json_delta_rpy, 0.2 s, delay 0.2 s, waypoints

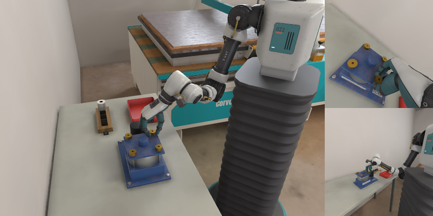R 445 -351 139, 0 0 -100, 71 -70 0, 17, tips 17 30 124, 23 61 124, 5 63 124, -10 40 63, -21 39 57. Base. Camera 1114 103 754, -72 -44 -53, -52 86 -1

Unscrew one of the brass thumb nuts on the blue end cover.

{"arm": {"position": {"x": -0.3, "y": -0.8, "z": 0.7}, "rotation": {"roll": -0.1, "pitch": 0.0, "yaw": 48.0}, "grip": 0.02, "thumb": {"thumb_x": 1.2, "thumb_y": 31.9, "thumb_z": -13.4}, "index": {"index_x": -2.0, "index_y": -12.7, "index_z": -4.4}, "middle": {"middle_x": -0.2, "middle_y": -14.1, "middle_z": -6.4}, "ring": {"ring_x": 0.1, "ring_y": -0.1, "ring_z": -4.6}, "little": {"little_x": 0.1, "little_y": 0.0, "little_z": -3.4}}, "base": {"forward": -0.1, "left": -0.1, "turn_left": 0.0}}
